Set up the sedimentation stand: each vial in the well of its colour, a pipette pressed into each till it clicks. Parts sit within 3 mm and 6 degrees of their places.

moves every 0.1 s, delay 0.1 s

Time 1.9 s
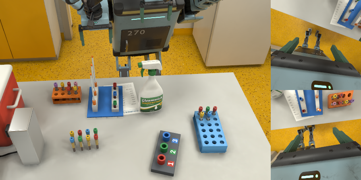C542 R457681524500600499402500482110e394622568 L522665547500600500402500483110e597627556

hold
R500496500 L500496501e498507492
R500488501499500500500e502486506 L499488502499500500500e494514482
R500479501e503476509 L499480501e490513479
R500474501499500500500e504471509 L500475501499500500500e487507483
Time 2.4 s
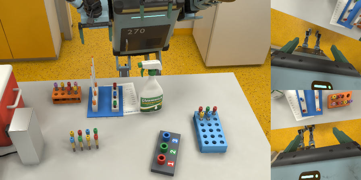C542 R457677524500600498402500482110e394619569 L521661547499600499402499483110e596630552

R500475501e504471507 L500475501e487503489
R500480500e504473504 L500479500e489501493
R500487498501500500500e504475501 L500487499501500500500e493500497
R500498498e504484497 L500498497502500500500
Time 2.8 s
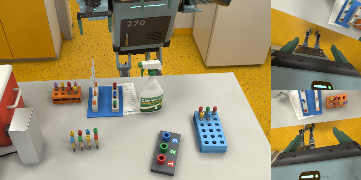C542 R457667525500600497402500482110e396607572 L522650548499600498402499482110e591632547

R500503498501500500500 L500503497
hold
hold
hold
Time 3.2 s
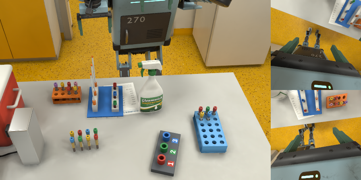C542 R457667524500600499402500482110e397603571 L522651546499600500402499482110e591632546

hold
B501499494
B504497482
B508495469
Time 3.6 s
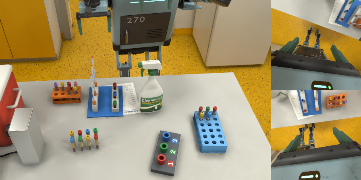C542 R456667524500600499401500483110e396603572 L521651546499600500401499484110e590632546

B511492456
B513490446
B515489437
B516488431
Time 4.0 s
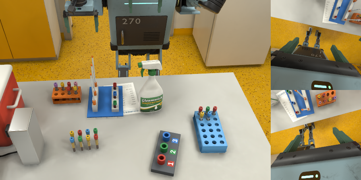C542 R440667527500600499400500497110e389603581 L507651540499600500400499498110e578632532

B517487427
B517487426
B517487427
B516487430
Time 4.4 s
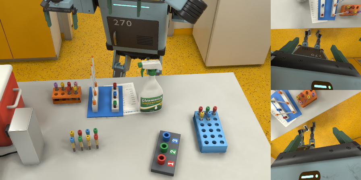C542 R416667536500600499402500519110e379603600 L485651534499600500402499520110e553632511

B515488436
B513490445
B510493456
B507495468
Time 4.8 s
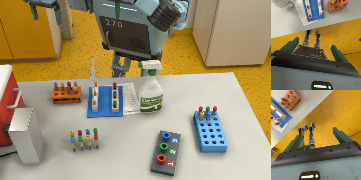C542 R398667548500600499407500537110e373603619 L465651533500600500407500538110e526632497

B505497481
B502499493
hold
hold
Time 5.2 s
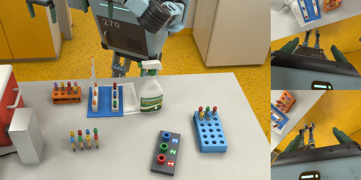C542 R394667551500600499409500542110e372603625 L460651533500600500409499542110e517632493

hold
R500500500
hold
hold
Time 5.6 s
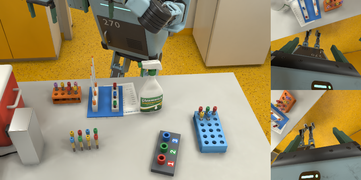C542 R395667551500600499409500542110e373603625 L461651533499600500409499542110e517632493

hold
Le502496501
Le511484503
Re500500500 Le519473507
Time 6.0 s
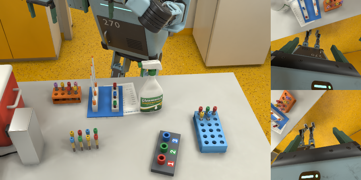C542 R395667551500600499409500542110e373603625 L461651533499600500409499542110e517631493

Le521469510
Le521469512
Le518471514
L500499499e518470517
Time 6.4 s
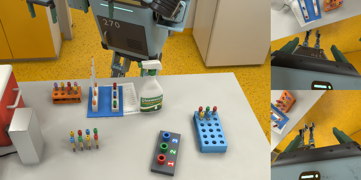C542 R395667551500600499409500542110e373603625 L461651533499600500409499542110e526619497

Le516473518
Le515472521
Le514473523
Le511475524
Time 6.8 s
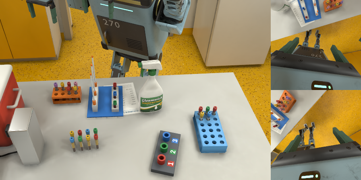C542 R395667551500600499409500542110e373603625 L461651533499600500409499542110e533606506

L501500500e509477525
Le507481523
hold
hold
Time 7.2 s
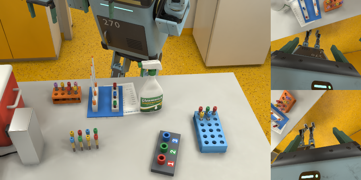C542 R395667551500600499409500542110e373603625 L461651533500600500409499542110e537596516

hold
hold
hold
L504509497499497500460e503504494
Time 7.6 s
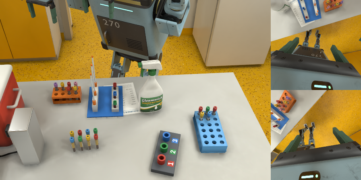C542 R395667551500600499409500542110e373603625 L461651533499600500409499542110e537596517

L508520493497494500460e506510486
L513533489495491501460e508518477
L517541486494489501460e509524471
L518546484494488501464e507528470
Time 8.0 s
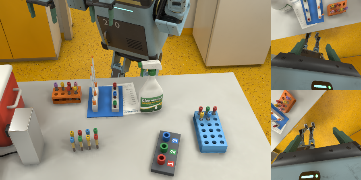C542 R395667551500600499409500542110e373603625 L465661529499600495405501532064e539600511

L516548484494488501500e506522479
L515549484494488501500e504514488
L514548485494488501500e502509492
L512548485494489501500e497508493
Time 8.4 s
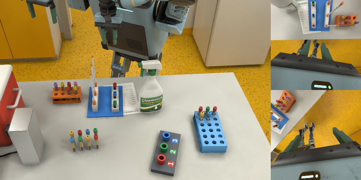C542 R395667551500600499409500542110e372603625 L472682522499599485401501514036e542610501

L511549484494490501500e492511492
L507549483495491501500e487514491
L504548484495491501500e482516491
L499544486496493500500e478518491
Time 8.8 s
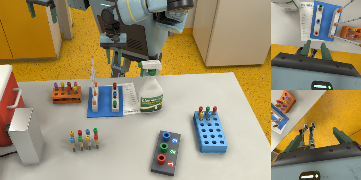C542 R395667551500600499409500542110e373603625 L476704515501597477400501499036e538615498

L495537489498496500500e479519492
L495523492e487511496
L497512496e494507497
L498503499499500501500
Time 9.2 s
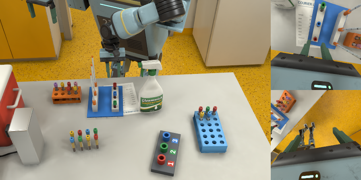C542 R395667551500600499409500542110e373603625 L474718511502597475400501493036e530622494

L499501500
L500501500500500500500
hold
hold
hold
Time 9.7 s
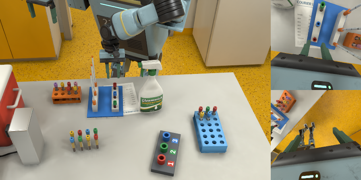C542 R395667551500600499409500542110e373603625 L474719511502597474400500493036e530623494

L501507497
L502515495
L503521494500501500500
L503523495
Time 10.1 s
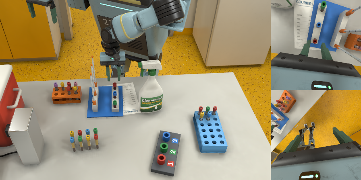C542 R395667551500600499409500542110e373603625 L475723509502597474400500493036e529625493

L502519497
L501513500500500500464
L500507501
L500503500
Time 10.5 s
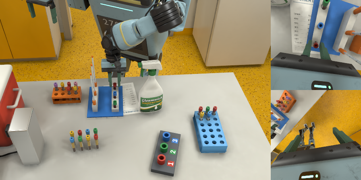C542 R395667551500600499409500542110e373603625 L475730508502597474400500494020e528630491

hold
hold
L500497500
L500491500e502491503
L500484500
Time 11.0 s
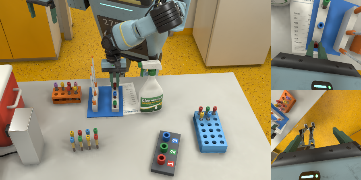C542 R395667551500600499409500542110e373603625 L475730508502597474400500494014e527630491

L500479499
L500472491500501500500
L500469480
L500472466500502500500
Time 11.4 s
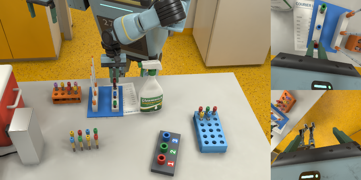C542 R395667551500600499409500542110e373603625 L475721507501597474400500495014e532625493

L501478455500503500500e528497499
L502484449500504500500e525501498
L502489447500504500500e519507496
L504494447500503499500e516509495
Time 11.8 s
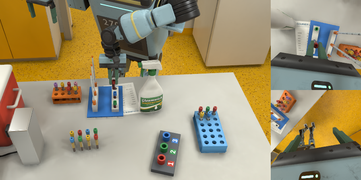C542 R395667551500600499409500542110e373603625 L476710489500597475400500499014e544623493

L505495446499503500500
L505497446499504500500
L506499447499504500500
L508500447499504500500
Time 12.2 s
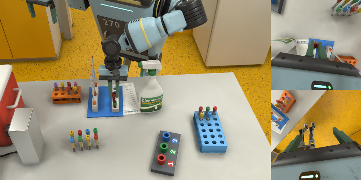C542 R395667551500600499409500542110e373603625 L478708465499597475400500504014e550628490

L510501447499504500500
L511502447500504500500e499513495
L513503447500504500500
L515503449499504500500
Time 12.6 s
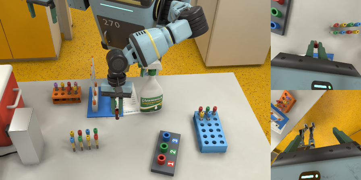C542 R395667551500600499409500542110e373603625 L483709442498597475400500510014e551635487

L518505450499504500500
L522506451499504500500
L527507453499504500500
L532507459499504500500
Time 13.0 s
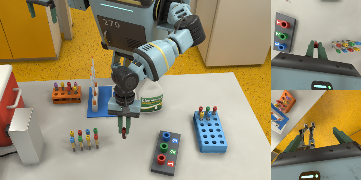C542 R395667551500600499409500542110e373603625 L491711420496597475401500516014e549643485

L538508465500504500500
L545508476500503500500
L549508488499502499500
L546506500e536497505
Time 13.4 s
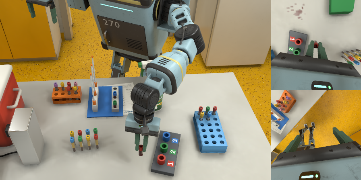C542 R395667551500600499409500542110e373603625 L508714405494597475402500521014e552651483

L539505508500501500500e536495507
L524503508e525497506
L512502505e512498503
L504501502
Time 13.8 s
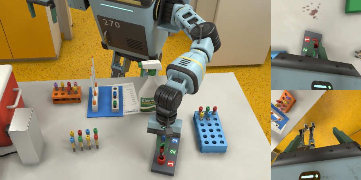C542 R395667551500600499409500542110e373603625 L524716407494596474403500523014e566650486

hold
hold
L501500501
hold
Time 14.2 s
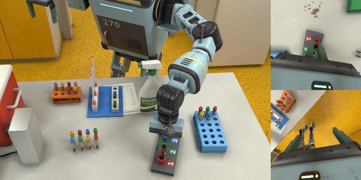C542 R395667551500600499409500542110e373603625 L525717407494597475403500523014e567649486

hold
hold
L498502500
L496504500
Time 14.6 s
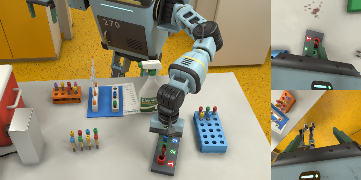C542 R395667551500600499409500542110e373603625 L525717407494597475403500523014e568649486

L497505500
L499506500
L500510500
L500514500
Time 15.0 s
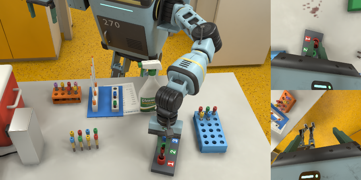C542 R395667551500600499409500542110e373603625 L524719407494597475403500523014e567650486

L500516500
L501517501500500500522
L500511501
L500505501
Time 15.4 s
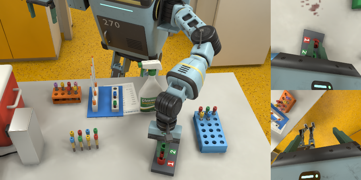C542 R395667551500600499409500542110e373603625 L524726407494596474403500523021e567653486

hold
hold
hold
hold
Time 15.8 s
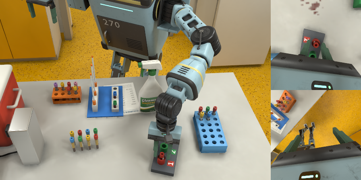C542 R395667551500600499409500542110e373603625 L524726408494596474403500523036e566654485

hold
L500496500
L500491500
L500485500
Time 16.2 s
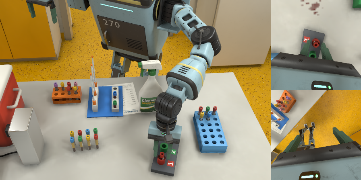C542 R395667551500600499409500542110e373603625 L524725407494596474403500523036e566654485

L498483499
L486485494
L471487490499499500500
L460486496498498500500
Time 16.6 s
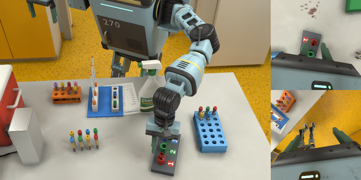C542 R395667551499600499409500542110e373603625 L520718406494596474403500522036e565651485

L456482507496496500500
L458480521495495500500e489477503
L464481531495494500500
L470483538494494500500e506480506
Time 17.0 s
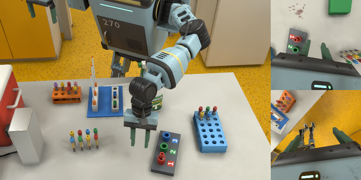C542 R395667551500600499409500542110e373603625 L502711411496595468401501516036e555646484

L474485542494494501500e509483506
L477487545494493501500
L479490546495493501500
L481492548495494501500
